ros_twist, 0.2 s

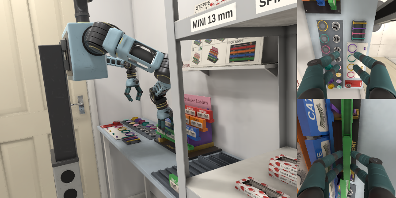R 425 -55 98, 25 0 -97, -97 -1 -25, 15, tips 19 -15 131, 19 16 131, -19 16 131, -19 -15 131. L 368 295 244, 1 0 -100, -100 -1 -1, 32, tips 19 24 131, 19 -24 132, -19 -25 132, -19 24 131. Base. Camera -145 -1118 451, 39 91 -14, 91 -41 -9

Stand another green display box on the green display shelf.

right_twist: {linear: {x: -0.011, y: -0.005, z: 0.078}, angular: {x: 0.00, y: 0.00, z: 0.00}}
right_gripper: {position: 0.022}
right_thumb: {thumb_x: 0.000, thumb_y: -0.009, thumb_z: 0.002}
right_index: {index_x: 0.000, index_y: 0.013, index_z: 0.001}
right_middle: {middle_x: 0.000, middle_y: 0.014, middle_z: 0.001}
right_ring: {ring_x: 0.000, ring_y: -0.013, ring_z: 0.002}
left_twist: {linear: {x: 0.000, y: 0.000, z: 0.000}, angular: {x: 0.00, y: 0.00, z: 0.00}}
left_gripper: {position: 0.032}
left_thumb: {thumb_x: 0.000, thumb_y: 0.000, thumb_z: 0.000}
left_index: {index_x: 0.000, index_y: 0.000, index_z: 0.000}
left_middle: {middle_x: 0.000, middle_y: 0.000, middle_z: 0.000}
left_ring: {ring_x: 0.000, ring_y: 0.000, ring_z: 0.000}
cmd_vel: {linear: {x: 0.000, y: 0.000}, angular: {z: 0.00}}
